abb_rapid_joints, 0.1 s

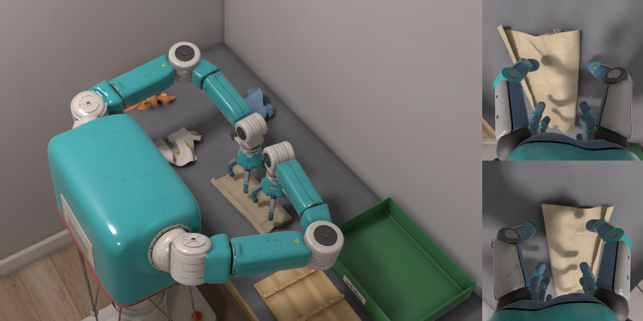R joints 79 42 -67 108 -96 92 125, 426 -112 45, 0 2 -100, -71 70 1, 92, tips 0 -53 123, 52 0 123, 0 52 123, -52 0 123. L joints 98 28 -86 95 -85 77 131, 422 9 45, 0 -1 -100, 71 71 -1, 92, tips 0 53 123, 52 0 123, 0 -53 123, -52 0 123. Torso joints 314. Base. Camera -270 -937 1484, 37 53 -76, 83 -55 2
T_ROB_R: MoveAbsJ [79.0,42.3,-66.7,107.9,-96.2,91.9,124.8], vmax, fine, tool0;
T_ROB_R: g_MoveTo 91.8;
T_ROB_R: Set_thumb [0.0,-52.7,123.3];
T_ROB_R: Set_index [52.4,0.0,123.0];
T_ROB_R: Set_middle [0.0,52.5,123.2];
T_ROB_R: Set_ring [-52.1,0.0,122.8];
T_ROB_L: MoveAbsJ [98.5,28.0,-85.5,95.2,-84.9,77.2,131.1], vmax, fine, tool0;
T_ROB_L: g_MoveTo 91.9;
T_ROB_L: Set_thumb [0.0,52.6,123.3];
T_ROB_L: Set_index [52.4,0.0,123.1];
T_ROB_L: Set_middle [0.0,-52.7,123.0];
T_ROB_L: Set_ring [-52.4,0.0,123.3];
Set_torso [314.3];
Set_base [0.0,0.0,0.0];

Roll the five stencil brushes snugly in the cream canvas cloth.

T_ROB_R: MoveAbsJ [78.8,42.2,-66.9,107.7,-96.5,91.7,124.6], vmax, fine, tool0;
T_ROB_R: g_MoveTo 92.1;
T_ROB_R: Set_thumb [0.0,-52.9,122.5];
T_ROB_R: Set_index [53.1,0.0,122.9];
T_ROB_R: Set_middle [0.0,52.8,122.4];
T_ROB_R: Set_ring [-52.4,0.0,122.8];
T_ROB_L: MoveAbsJ [98.2,27.9,-85.7,95.1,-85.1,77.0,131.1], vmax, fine, tool0;
T_ROB_L: g_MoveTo 92.3;
T_ROB_L: Set_thumb [0.0,52.8,123.3];
T_ROB_L: Set_index [52.8,0.0,123.1];
T_ROB_L: Set_middle [0.0,-53.1,122.9];
T_ROB_L: Set_ring [-52.3,0.0,123.2];
Set_base [0.2,0.0,0.0];
